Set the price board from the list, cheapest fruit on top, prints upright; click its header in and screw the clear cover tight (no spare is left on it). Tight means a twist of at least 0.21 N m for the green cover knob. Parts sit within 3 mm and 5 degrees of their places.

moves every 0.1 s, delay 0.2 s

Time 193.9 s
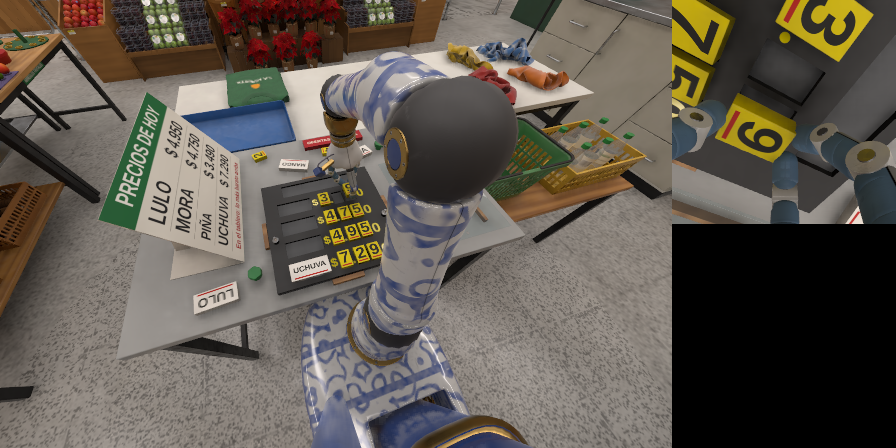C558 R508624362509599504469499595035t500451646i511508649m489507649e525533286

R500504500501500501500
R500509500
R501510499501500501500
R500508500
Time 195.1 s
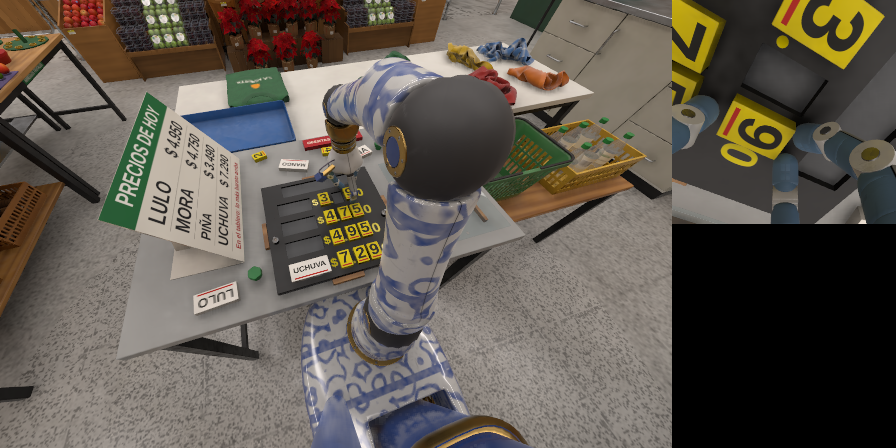C558 R508628363508600505469498595043t500443646i513509648m487509648e524534287

Rt500505500i502501501
Ri500500501
Rt500502500i498498500
Rt500499500i497498500m500499500
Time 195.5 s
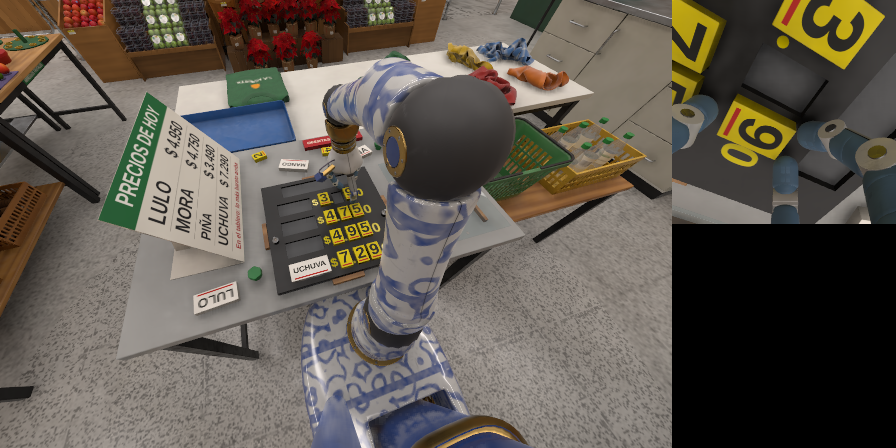C558 R508628363508600505469498595044t500446646i515510648m485510648e524534287

Ri497498500
hold
Ri500500501
R500499500i502501500
R500494500i504502500
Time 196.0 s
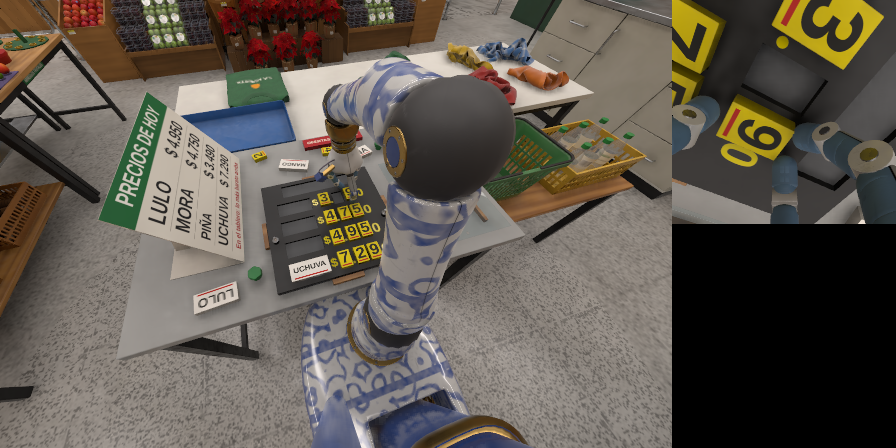C558 R508628363508600505469498595042t500446646i512508649m485509648e524534287

R501488502
R502479510500499500500
R504475522500498501500t500499500i501500499m499500499
R507481540499494502500i501500499m498501499
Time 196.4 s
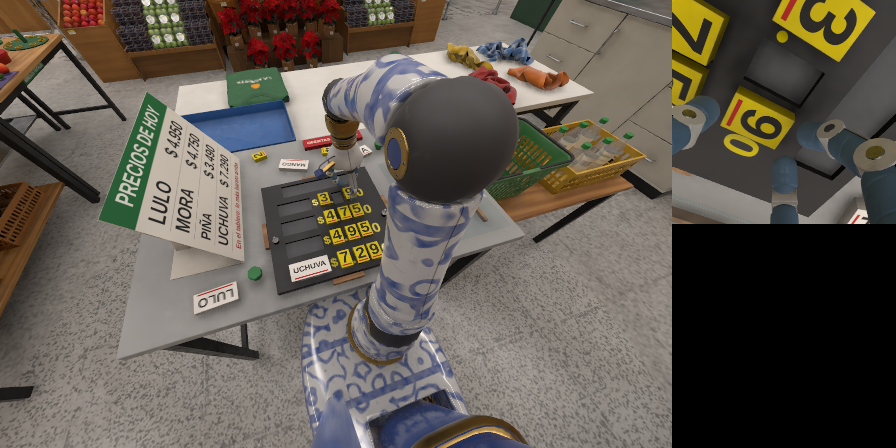C558 R508625363508600505469498595044t500446646i516510649m485509648e525533286

R509490555499489503500t500499500
R510497562499486504500i500500499m499501499
R511501563499486504500t500499500
R511506562499487503500
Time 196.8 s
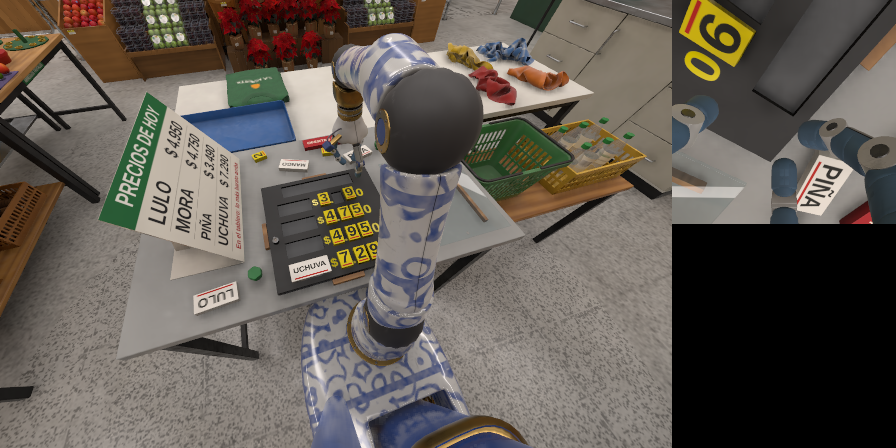C558 R511618381504600504459498591046t500445646i516510648m484510647e524536297

R510512559500489503500
R507520543
R504524525501497501500
R502516511
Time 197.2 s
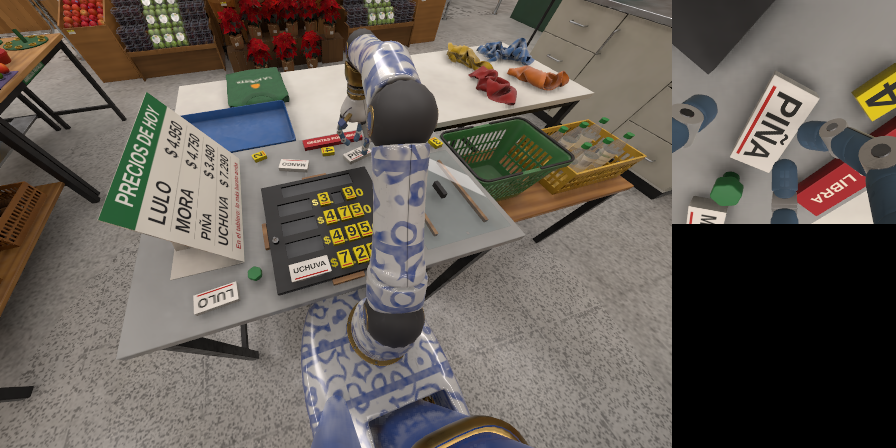C558 R514621406498600502444498583046t500444646i516510647m484510647e525550321

hold
hold
hold
R499504500
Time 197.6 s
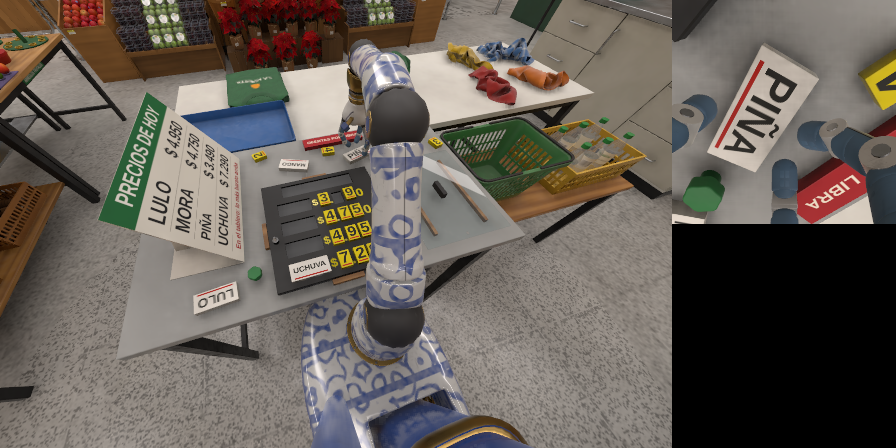C558 R515626410498600502443497582046t500444646i516510647m484510647e525555328

R499509500501501499500
R500514500
R500514500
R500510500
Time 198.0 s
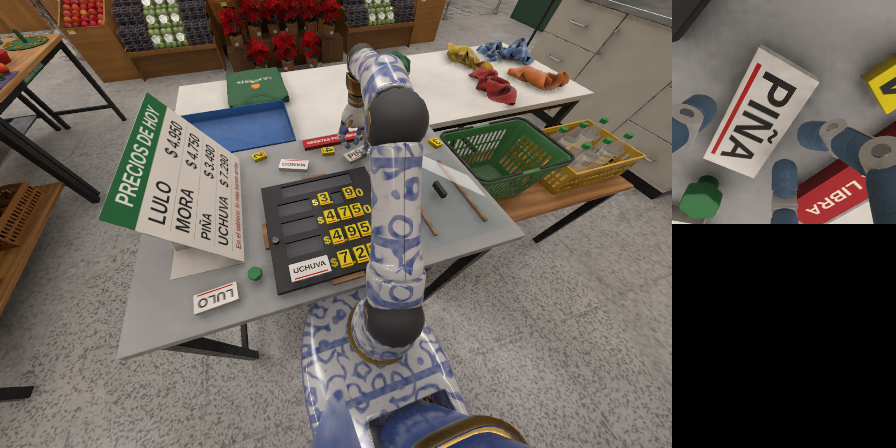C558 R515629410499600503443497582046t500444646i516510647m484510647e525555328

hold
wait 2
Rt500509500i497498500m503498500
hold
hold
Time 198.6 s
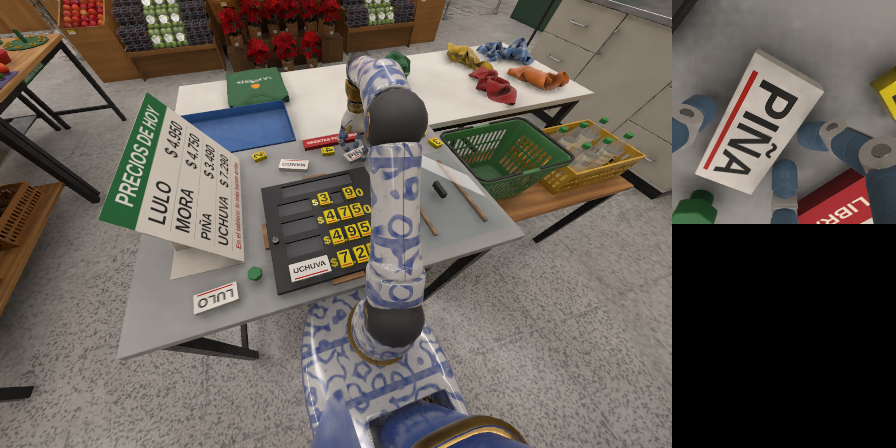C558 R515633410499600503443497582046t500444646i516510647m484510647e525555328

Rt500504500i497498500m503498500
Rt500506500i497497500m503497500
Rt500507500
Rt500508500i498496500m502496500
Rt500509500
Ri499495500m501495500
Rt500510499i498494499
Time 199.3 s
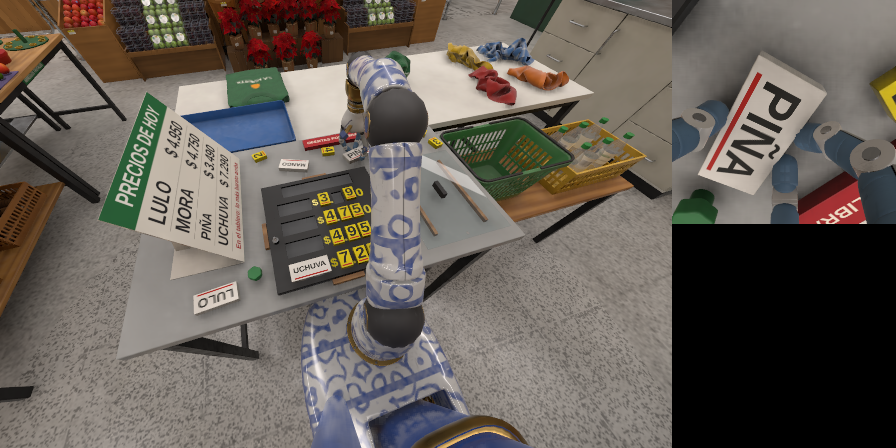C558 R515632410499600503443497582036t500452647i513508649m487508648e525555328

hold
hold
R500495500
R499488499
R495477493
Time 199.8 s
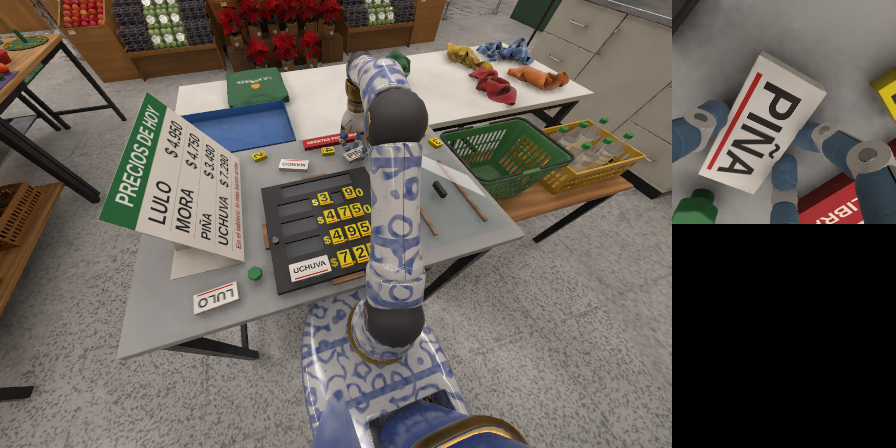C558 R515632410499600503443497582036t500453647i513508649m487508649e525555328

R488470484500501500500
R477472470500503500500
R467478458500505500500
R462486451500507500500
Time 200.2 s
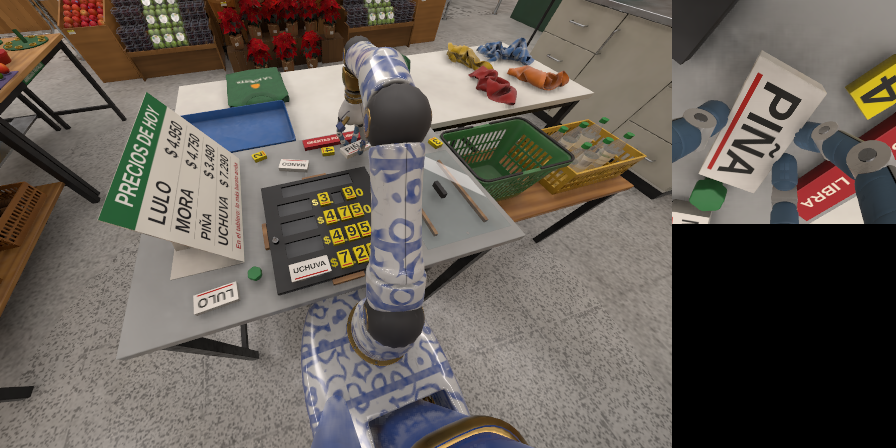C558 R511622406499600504444496583036t500453647i513508649m487508649e524552324

R460492450500508500500
R460497449499509500500
R460499449499510500500
R460501449499509500500
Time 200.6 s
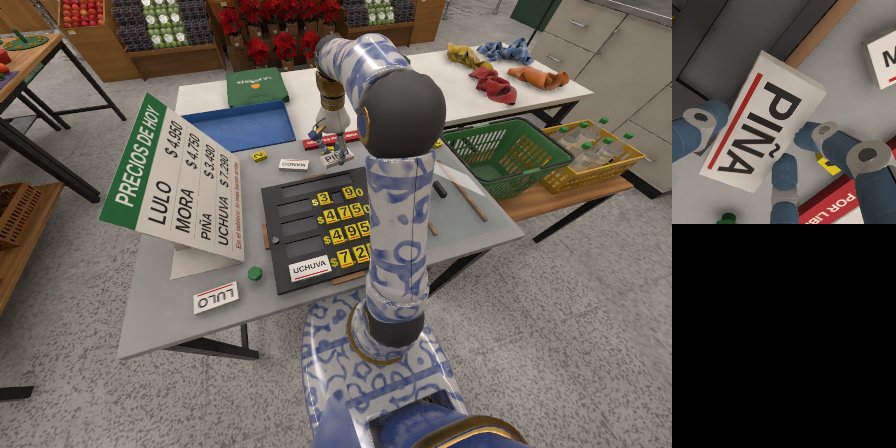C558 R496617385500600505453496588036t500453647i513508649m487508649e520541307

R460502449499508500500
R460504450499507500500
R462508453499506500500
R471515464500504500500
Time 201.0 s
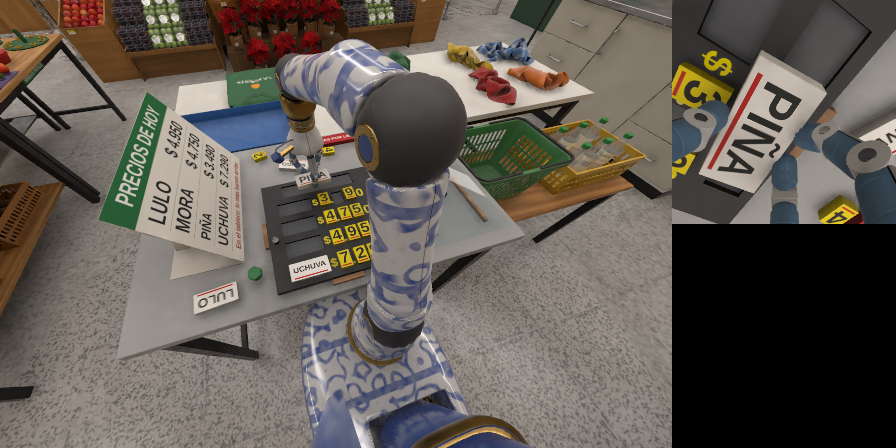C558 R479618363501600505465496594036t500453647i513508649m487508649e518536293

R482519478
R492514490
R498505497
hold
